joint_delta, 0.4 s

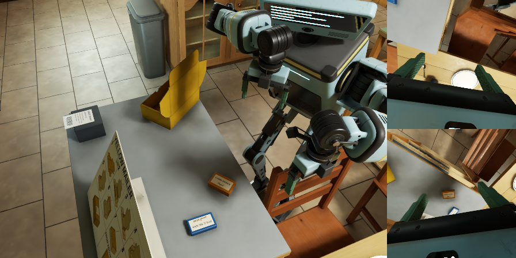R joints 150 -3 -87 69 -59 103 53, 437 77 301, -1 -1 -100, -39 92 0, 110. L joints 139 50 -91 87 103 -106 -66, 535 327 216, 1 0 -100, -97 25 -1, 110. Torso joints 398. Base. Camera 1096 491 946, -46 -52 -72, -74 67 -1

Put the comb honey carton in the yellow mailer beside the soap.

R500501500501500500500500 L500500500501500500501500 B505511489
